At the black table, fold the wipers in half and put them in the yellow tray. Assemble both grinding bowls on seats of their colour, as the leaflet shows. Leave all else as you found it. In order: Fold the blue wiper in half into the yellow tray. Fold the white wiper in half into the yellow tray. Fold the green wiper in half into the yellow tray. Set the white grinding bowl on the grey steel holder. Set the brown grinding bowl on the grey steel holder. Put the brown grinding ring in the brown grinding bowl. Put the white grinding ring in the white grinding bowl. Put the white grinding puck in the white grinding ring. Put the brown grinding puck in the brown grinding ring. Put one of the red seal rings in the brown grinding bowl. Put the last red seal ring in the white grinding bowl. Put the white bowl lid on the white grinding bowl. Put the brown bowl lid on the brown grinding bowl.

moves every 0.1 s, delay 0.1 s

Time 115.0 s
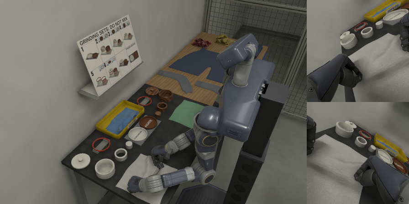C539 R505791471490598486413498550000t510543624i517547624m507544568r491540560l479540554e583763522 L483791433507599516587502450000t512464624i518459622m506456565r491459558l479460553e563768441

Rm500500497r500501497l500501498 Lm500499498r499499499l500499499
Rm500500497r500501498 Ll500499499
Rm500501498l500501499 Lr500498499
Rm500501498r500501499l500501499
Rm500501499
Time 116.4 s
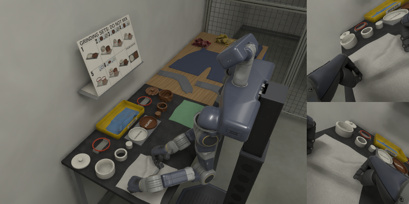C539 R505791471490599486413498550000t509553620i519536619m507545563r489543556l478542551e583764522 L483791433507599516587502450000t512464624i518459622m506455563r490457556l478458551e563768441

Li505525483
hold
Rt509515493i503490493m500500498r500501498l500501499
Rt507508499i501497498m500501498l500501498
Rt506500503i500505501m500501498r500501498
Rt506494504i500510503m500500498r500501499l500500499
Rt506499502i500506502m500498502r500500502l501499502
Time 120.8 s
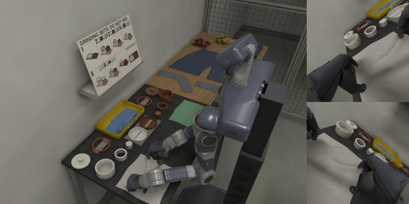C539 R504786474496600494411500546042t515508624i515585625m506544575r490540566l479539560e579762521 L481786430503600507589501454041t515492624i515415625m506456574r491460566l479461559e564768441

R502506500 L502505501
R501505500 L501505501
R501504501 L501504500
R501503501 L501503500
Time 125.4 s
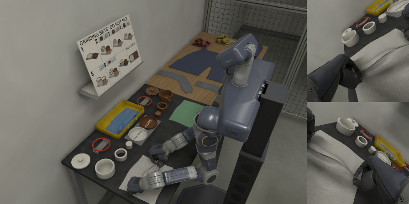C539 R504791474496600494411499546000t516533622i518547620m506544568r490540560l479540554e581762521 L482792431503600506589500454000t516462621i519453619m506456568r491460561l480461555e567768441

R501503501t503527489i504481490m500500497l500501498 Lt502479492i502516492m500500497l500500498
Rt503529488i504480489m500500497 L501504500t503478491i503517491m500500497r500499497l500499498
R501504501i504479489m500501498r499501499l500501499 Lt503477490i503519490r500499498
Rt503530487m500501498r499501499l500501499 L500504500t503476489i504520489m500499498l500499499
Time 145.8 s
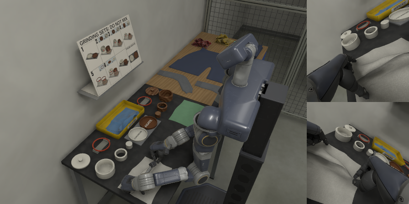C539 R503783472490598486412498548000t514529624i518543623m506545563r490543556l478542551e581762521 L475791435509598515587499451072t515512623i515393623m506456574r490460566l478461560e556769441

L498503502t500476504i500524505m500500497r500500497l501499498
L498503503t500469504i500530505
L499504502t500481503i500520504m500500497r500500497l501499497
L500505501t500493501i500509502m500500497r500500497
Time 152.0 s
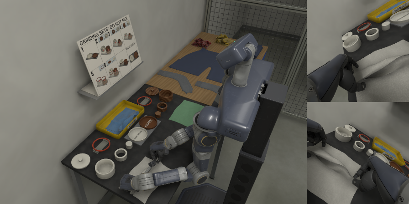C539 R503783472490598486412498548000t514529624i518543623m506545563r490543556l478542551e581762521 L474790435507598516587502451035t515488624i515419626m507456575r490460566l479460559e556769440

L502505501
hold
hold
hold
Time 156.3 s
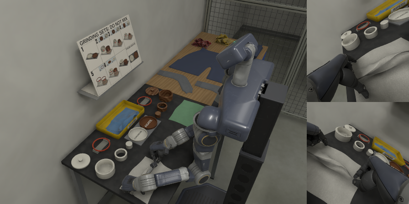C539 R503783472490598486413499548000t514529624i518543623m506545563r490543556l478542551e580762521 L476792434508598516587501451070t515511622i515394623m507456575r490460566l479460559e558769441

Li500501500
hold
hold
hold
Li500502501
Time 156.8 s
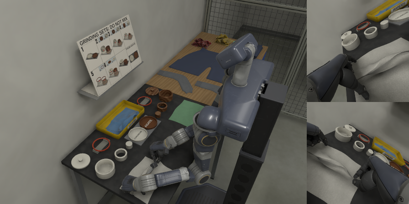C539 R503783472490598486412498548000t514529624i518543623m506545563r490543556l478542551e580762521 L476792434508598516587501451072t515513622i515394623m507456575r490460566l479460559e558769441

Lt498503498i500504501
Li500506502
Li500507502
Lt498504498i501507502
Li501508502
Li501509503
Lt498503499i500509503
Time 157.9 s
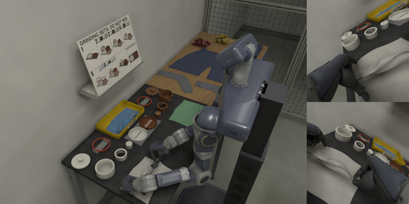C539 R503783472490598486412498548000t514529624i518543623m506545563r490543556l478542551e580762521 L476792434506598517587503451071t514515621i516401625m507456575r490460566l479460559e558769441

hold
Lt499500499i500507502
Li500508502
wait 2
Lt499501500i499507501
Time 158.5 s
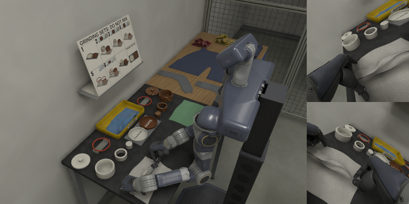C539 R503783472490598486412498548000t514529624i518543623m506545563r490543556l478542551e580762521 L476791434506598517587503451071t514515621i516401626m507456575r490460566l479460559e559769441

hold
hold
Li500506501
hold
Li500507501
Lt500501500
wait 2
Li500507502
hold
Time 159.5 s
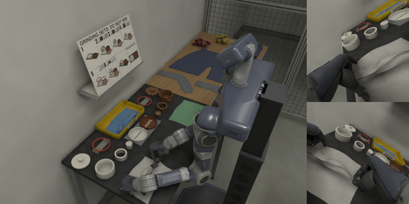C539 R503783472490598486412498548000t514529624i518543623m506545563r490543556l478542551e580762521 L476792434506598517587503451072t514516621i515402625m507456575r490460566l479460559e558769441

hold
Lt500500499
hold
Li499506501
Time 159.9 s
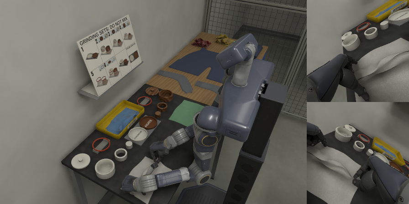C539 R503783472490598486412498548000t514529624i518543623m506545563r490543556l478542551e580762521 L476791434506598517587503451071t515515621i516402626m507456575r490460566l479460559e558769441

hold
Li499505501
Lt500501500
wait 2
L502502499i500504501
L503501499
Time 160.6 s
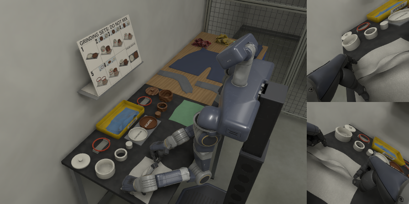C539 R503783472490598486412498548000t514529624i518543623m506545563r490543556l478542551e580762521 L476791434506598517587503451071t514515621i515401626m507456575r490460566l479460559e559769441

L503498499
L502495500i499503500
L501493500t501498502
L501491501t501497502i500495499
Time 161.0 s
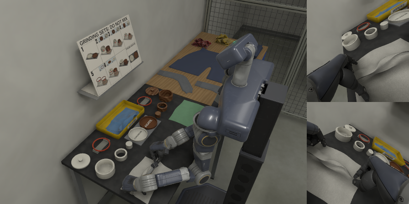C539 R503783472490598486412498548000t514529624i518543623m506545563r490543556l478542551e580762521 L476790434507598517587502451070t515516621i515405626m507456575r490460566l479460559e558769441

L501492500499500500500i500491498
L501493500i501492498
L501494501
L501496501
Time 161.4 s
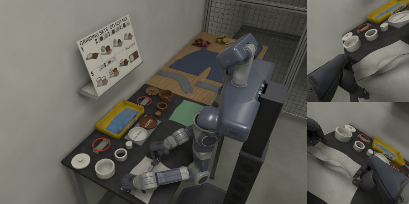C539 R503783472490598486412498548000t514529624i518543623m506545563r490543556l478542551e581762521 L476787434507599516587501451071t515513623i515396624m507456575r490460566l479460559e557769441

hold
hold
L502499500
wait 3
Lt500489502i500504501
L502499500t500481502i500511502
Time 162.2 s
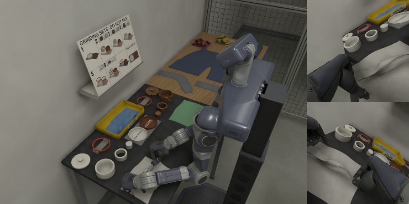C539 R503783472490598486412498548000t514529624i518543623m506545563r490543556l478542551e581762521 L476787434507598516587501451072t515513623i516395624m507456575r490460566l479460559e556769441

Li499512501
L502499499t499488500i499507499
Lt500487500i500504498
L502499500t500486500i500507499
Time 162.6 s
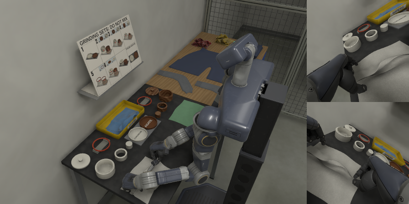C539 R503783472490598486412498548000t514529624i518543623m506545563r490543556l478542551e581762521 L477786434507598516587501451046t515494625i515409626m507456575r490460566l479460559e556769441

L503499500t500489500i500511500
Lt500498500i500512500
L502498500t500499500i500511500
L502498500t500499500i500505500
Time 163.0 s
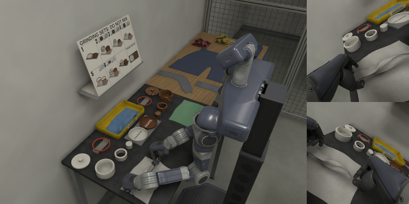C539 R503783472490598486412498548000t514529624i518543623m506545563r490543556l478542551e581762521 L477786433507598516587501451027t515481625i515421625m507456575r490460566l479460559e557769441

L502499499i500503500m500500499
L502499499t501487498i502513498m500500497r500500498l500500499
L502499500t500496499i500505499m500500499r499500500l500501500
L502499500t500502500i500498500m500500501r500500501
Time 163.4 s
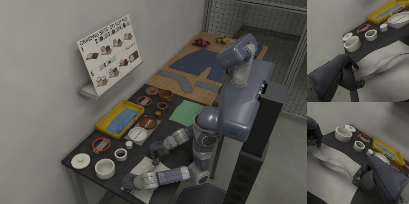C539 R503783472490598486412498548000t514529624i518543623m506545563r490543556l478542551e581762521 L478786433507598516587501451019t515477624i516430625m507456573r490460566l479460559e557769441

L502499500i499493501r500500501l500500501
L502499499
L503499499
hold
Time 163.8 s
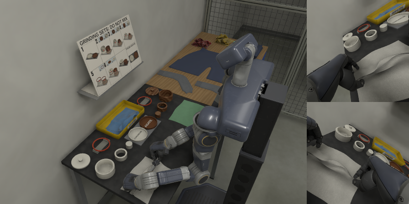C539 R503783472490598486412498548000t514529624i518543623m506545563r490543556l478542551e581762521 L478786433507598516587501451022t515479624i515427625m507457574r490460566l479461560e557769441

L502498500
L502498500
L502499500
hold
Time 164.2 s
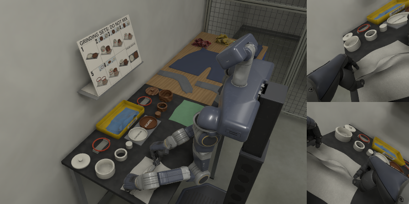C539 R503783472490598486412498548000t514529624i518543623m506545563r490543556l478542551e581762521 L479786433507598516587501451022t515479624i515427625m507456574r490460566l478461560e557769441

L502499500
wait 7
L501501500
L501502500
L501504501
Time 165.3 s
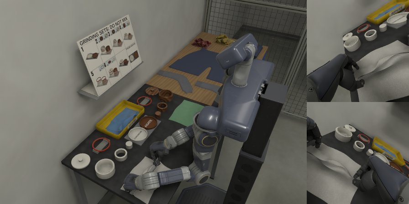C539 R503783472490598486412498548000t514529624i518543623m506545563r490543556l478542551e581762521 L479786433507598516587501451022t515479624i515427625m507456574r490460566l478461560e557769441

L501505501
L501505500
L501505500
L501504500
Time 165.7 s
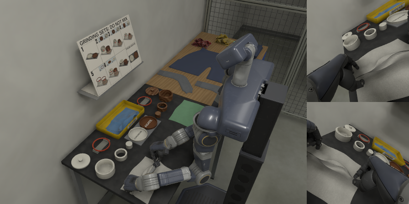C539 R503783472490598486412498548000t514529624i518543623m506545563r490543556l478542551e581762521 L479788433507598516587501451022t515479624i515427625m507456574r490460566l478461560e558769441

L501502501
L501501501
hold
hold
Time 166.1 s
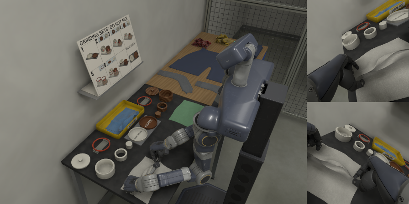C539 R503783472490598486412498548000t514529624i518543623m506545563r490543556l478542551e581762521 L479790433507598516587501451022t515479624i515427625m507456574r490460566l478461560e559768441

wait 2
L502500500
L502501500
L501501501
L501502501
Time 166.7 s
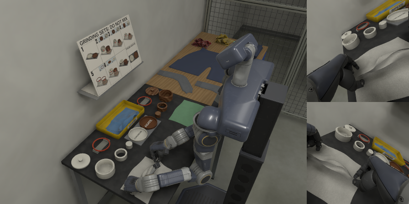C539 R503783472490598486412498548000t514529624i518543623m506545563r490543556l478542551e581762521 L479790433507598516587501451022t515479624i515427625m507456574r490460566l478461560e560768441

L501502501
L502503501
hold
L501502500
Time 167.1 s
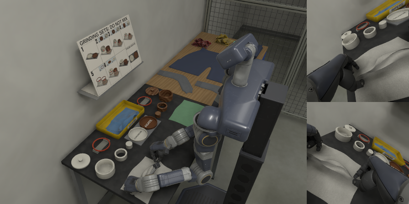C539 R503783472490598486412498548000t514529624i518543623m506545563r490543556l478542551e581762521 L479791433507599516587501451022t515479624i515427625m507456574r490460566l478461560e560768441

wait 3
Ri506473482
Lt500495500i500504500
hold
Li500505500
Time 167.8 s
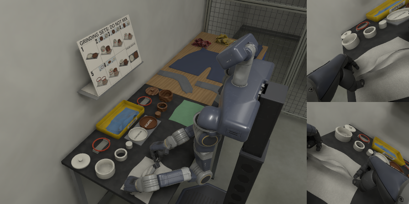C539 R503783472490598486412498548000t514529624i518543623m506545563r490543556l478542551e580762521 L479791433508599515587501451022t515479624i515428625m507456574r490460566l478461560e560768441

L501502501t500495500i500505500
Lt499500500i500505500
Li500505500
L501502501i500505500
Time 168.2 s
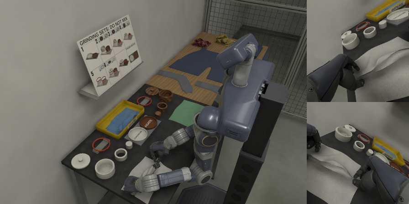C539 R503783472490598486412498548000t514529624i518543623m506545563r490543556l478542551e580762521 L479791433508599515587501451018t515478625i515434626m507456574r490460566l478461560e560768441

Lt500499500i500506500
Li501506500
Li501508500
Li501506499
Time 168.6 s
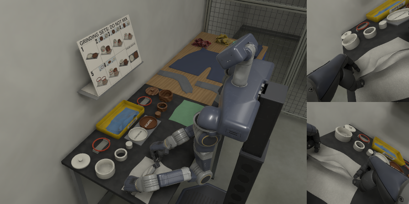C539 R503783472490598486412498548000t514529624i518543623m506545563r490543556l478542551e580762521 L478790433507599516587502451018t515480625i515437627m507456574r490460566l478461560e560768441

L503502500500500499500t500492499i501509497m500500499r500500499l500500499
Lt500487498i502514496m500500497r500500497l501500497
L502502500t501487498i502513496
Lt501489498m500500497r500500497l501499497
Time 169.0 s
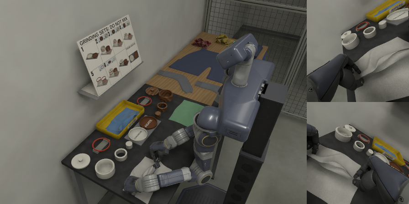C539 R503783472490598486412498548000t514529624i518543623m506545563r490543556l478542551e580762521 L479791433508598516587501451006t515473624i517449624m507456572r490460564l479461558e560768441

L500502501t501491498m500500497r500500497
Lt501491498i501504499m500500497r500500497l500500498
Lt501490498m500500497r500500497l500500498
Li501505499m500500497r500500497l500500498
Lt500490498m500500497l500499498
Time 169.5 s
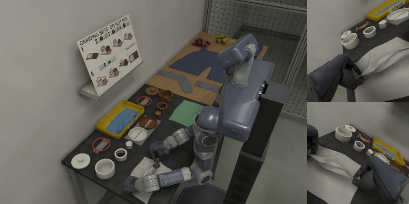C539 R503783472490598486412498548000t514529624i518543623m506545563r490543556l478542551e580762521 L479791433508598515587501451003t516472624i518451624m507456568r490460560l479460554e559768441

L501502501t500491498i500506498m500500497r500499498l500499498
Lm500500497l500499498
Lt500490498m500499498r499499498
Li501506498r499499499l500499499
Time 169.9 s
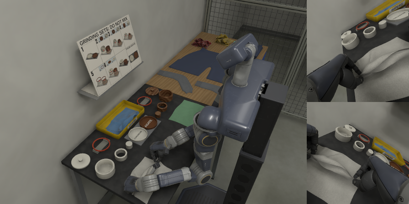C539 R503783472490598486412498548000t514529624i518543623m506545563r490543556l478542551e580762521 L479791433508598516587501451001t515470624i517452624m507456563r490459557l478459551e560768441

Lm500499499
Lt500490498r500498499
Lt500489498i501507498
hold
Lt500488497i501507497
Lt501485496i502510496
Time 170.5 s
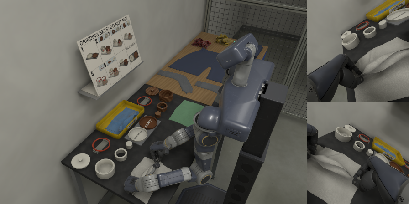C539 R503783472490598486412498548000t514529624i518543623m506545563r490543556l478542551e580762521 L479791433508598516587501451001t515470625i517453624m507455563r490457556l478458551e559768441

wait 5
L501502501
hold
hold
hold
